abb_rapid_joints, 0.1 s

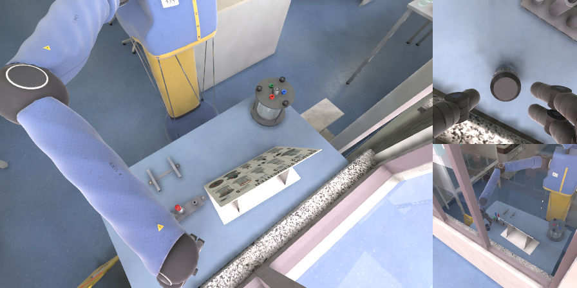R joints 102 35 -128 58 -67 24 -2, 966 -490 124, 0 0 -100, -46 89 0, 62, tips 0 -43 177, 15 41 178, -15 41 178. Torso joints 794. Base. Camera 962 -373 922, -35 24 -90, 55 83 0
MoveAbsJ [101.8,34.6,-128.0,58.5,-67.2,24.0,-2.1], vmax, fine, tool0;
g_MoveTo 62.1;
Set_thumb [0.0,-43.1,176.7];
Set_index [15.2,41.5,178.3];
Set_middle [-15.2,41.4,178.2];
Set_torso [794.3];
Set_base [0.0,0.0,0.0];

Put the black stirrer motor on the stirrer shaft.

MoveAbsJ [99.2,35.4,-125.3,58.1,-67.2,21.6,-2.8], vmax, fine, tool0;
Set_thumb [0.0,-43.1,176.8];
Set_index [15.2,41.9,178.0];
Set_middle [-15.2,41.5,178.1];
